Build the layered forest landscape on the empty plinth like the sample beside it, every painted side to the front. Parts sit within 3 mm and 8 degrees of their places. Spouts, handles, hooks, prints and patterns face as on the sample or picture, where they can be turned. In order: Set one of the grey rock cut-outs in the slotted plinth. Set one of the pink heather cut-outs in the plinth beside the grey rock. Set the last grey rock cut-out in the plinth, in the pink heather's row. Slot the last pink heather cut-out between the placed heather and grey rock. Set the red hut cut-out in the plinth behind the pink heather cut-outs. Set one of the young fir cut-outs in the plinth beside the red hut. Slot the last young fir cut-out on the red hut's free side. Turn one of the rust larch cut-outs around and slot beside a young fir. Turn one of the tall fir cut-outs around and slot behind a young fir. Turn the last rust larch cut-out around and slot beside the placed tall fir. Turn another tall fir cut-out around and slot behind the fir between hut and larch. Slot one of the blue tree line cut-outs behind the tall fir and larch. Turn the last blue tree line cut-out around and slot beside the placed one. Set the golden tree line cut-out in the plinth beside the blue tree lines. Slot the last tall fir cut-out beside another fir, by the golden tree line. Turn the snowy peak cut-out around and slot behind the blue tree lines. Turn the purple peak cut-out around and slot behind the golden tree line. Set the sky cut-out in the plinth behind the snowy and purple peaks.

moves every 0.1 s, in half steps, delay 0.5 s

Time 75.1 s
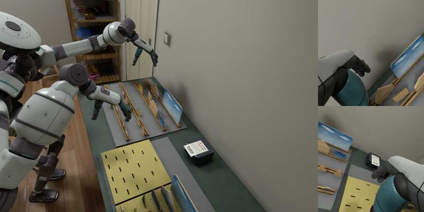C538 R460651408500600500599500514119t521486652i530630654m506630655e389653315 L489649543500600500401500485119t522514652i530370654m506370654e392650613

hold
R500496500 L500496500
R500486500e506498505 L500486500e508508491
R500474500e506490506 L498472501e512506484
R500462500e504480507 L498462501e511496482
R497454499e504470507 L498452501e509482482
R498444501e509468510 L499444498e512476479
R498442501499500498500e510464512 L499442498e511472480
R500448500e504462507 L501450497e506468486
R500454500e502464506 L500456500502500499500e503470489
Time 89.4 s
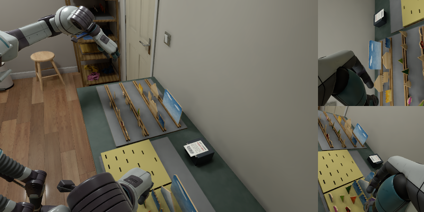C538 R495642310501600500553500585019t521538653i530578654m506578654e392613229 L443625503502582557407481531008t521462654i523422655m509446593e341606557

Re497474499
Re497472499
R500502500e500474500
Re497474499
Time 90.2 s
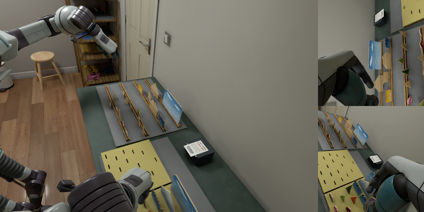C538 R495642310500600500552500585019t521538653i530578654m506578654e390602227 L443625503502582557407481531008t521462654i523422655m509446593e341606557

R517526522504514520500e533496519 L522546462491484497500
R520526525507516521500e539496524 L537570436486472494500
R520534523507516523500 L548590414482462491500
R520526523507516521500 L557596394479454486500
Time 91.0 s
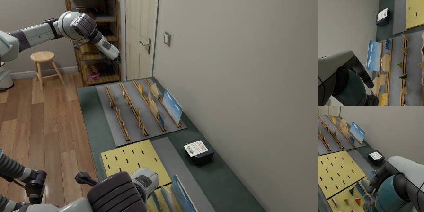C538 R497647315486599504560505580019t521538653i530578654m506578654e397597231 L446634496498586552404484522008t521462654i523422655m509446593e349611556

R516530524507516521500e534470527 L555600387486450475500e594600399
R518524524507516521500e535438533 L545600402489458478500e569590407
R515526522505516522500e537432537 L533604425492466482500e546572425
R515528522505516522500e536442541 L521604454496478487500e519554452
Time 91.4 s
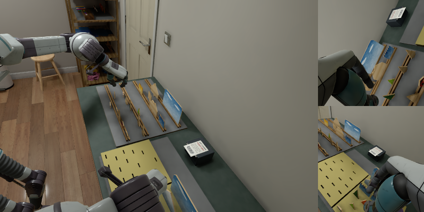C538 R500652320472595510568512572019t521538653i530578654m506578654e404597236 L458654473492593536401496489008t521462654i523421655m509446593e375628544

R515528522505516522500e537452543 L511600476500490492500e498544473
R517528522505518522500e537460543 L504590492e484536488
R515526522504516520500e534470542 L502578499499500498500e480530498
R512522517505512515500e528480535 L501552502e485518500
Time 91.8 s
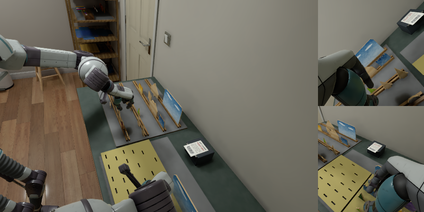C538 R503658325459589519573520565019t521538653i530578654m506578654e411592241 L469674449496597523411507455008t521462654i523421655m509446593e394647525

R508516512504508511500e520490525 L501528502
R504508505502506506500e510496512 L498508501500500500500
Re504494505
hold
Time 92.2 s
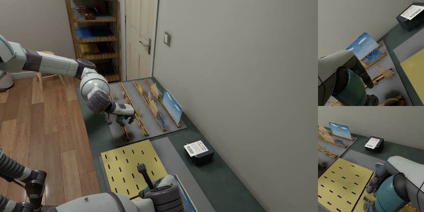C538 R506663330448581527576529558019t521538653i530578654m506578654e419582250 L472694442500598521416512446008t521462654i523421655m509446593e395657518

hold
L503498501
hold
hold
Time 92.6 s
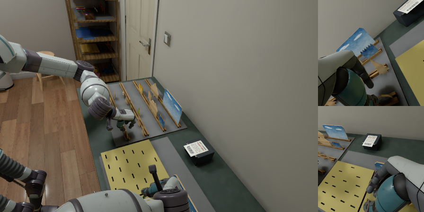C538 R508666333443575533577535553019t521538653i530578654m506578654e423579255 L472701443500598521417512446008t521462654i523421655m509446593e393659518

R500502500 L500502500
hold
hold
hold
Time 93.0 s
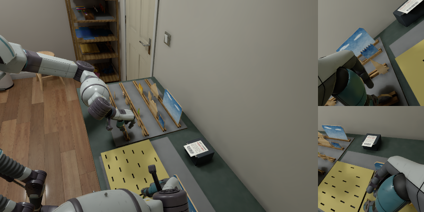C538 R508666333444576533578534553019t521538653i530578654m506578654e423579255 L472701442500598521417512446008t521462654i523421655m509446593e394660518

L501512502500498500500
L499526504
L499538503
L500538500
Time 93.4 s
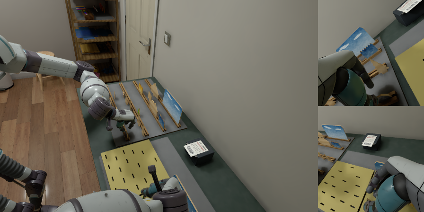C538 R508667333444576533578534553019t521538653i530578654m506578654e423579255 L472702442500598521417512446008t521462654i523421655m509446593e393660518

L500532500
L500522500e496502499
L500510500
hold
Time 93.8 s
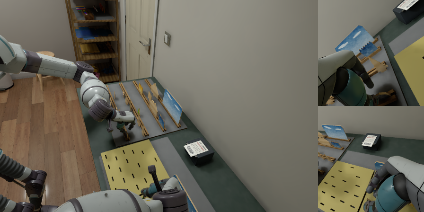C538 R508667333444576533578534553019t521538653i530578654m506578654e423579255 L472705443500598521417511445008t521462654i523421655m509446593e393661517

hold
hold
hold
hold
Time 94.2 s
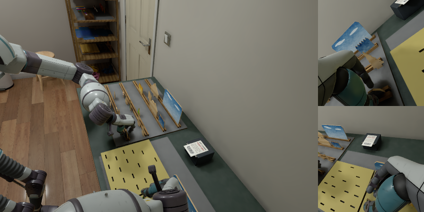C538 R508667333444576533578534553019t521538653i530578654m506578654e423579255 L472711443500598521417512445008t521462654i523421655m509446593e391664517

hold
L500498500
hold
L500498500
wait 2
Lt500495500i500503500
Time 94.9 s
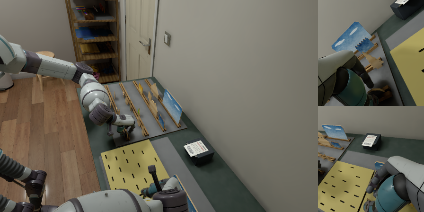C538 R508667333444576533578534553019t521538653i530578654m506578654e423579256 L472711443500598521417512445008t521462654i523421655m509446593e391663517

Lt500493500i500504500
Li500504500
Lt500494499i500505500
Lt500495500i501505500
Lt500495500i501505500
Lt500501500i501505500
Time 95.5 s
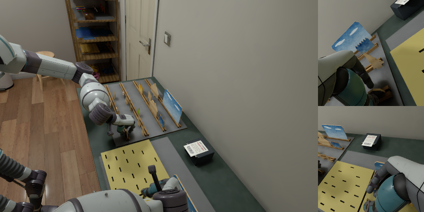C538 R508667333444576533578534553019t521538653i530578654m506578654e423579256 L472711443500598521417512445005t521460654i523423655m509446593e391663517

Lt500499500i500501500
Lt500495498i500504498m500500499
Lt501490497i501506497m500501496
Lt501489496i501508497
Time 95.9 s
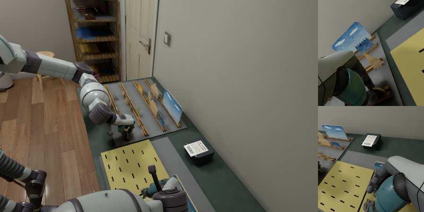C538 R508667333444576533578534553019t521538653i530578654m506578654e423579256 L472711443500598521417512445000t521453654i524429655m509446593e391663517

Lt501491497m500500496
L500496500m500500496
L502490499m500500496
L499476498m500500496
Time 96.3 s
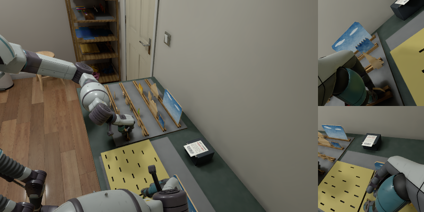C538 R508667333444576533578534553019t521538653i530578654m506578654e423579256 L472711443500598521417512445000t521452653i524430655m509446593e391663517

L499456496
L493438485m500500496
L484430469e531484484
L476444451m500500496e547462483
